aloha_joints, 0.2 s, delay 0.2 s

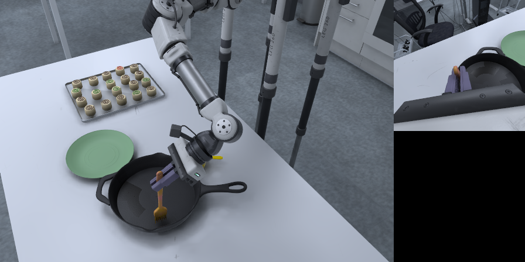R joints -22 99 -118 79 -127 87 -60, 742 467 915, 81 -14 -57, -18 -98 -2, 6. Torso joints 663. Base. Camera 923 977 1590, -37 -63 -68, -87 50 0
[-0.384, 1.733, -2.052, 1.382, -2.212, 1.522, -1.048, 0.06, 0.663, 0.000, 0.000, 0.000]

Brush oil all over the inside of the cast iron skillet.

[-0.148, 1.812, -2.051, 1.781, -2.240, 1.590, -0.906, 0.00, 0.663, 0.000, 0.000, 0.000]
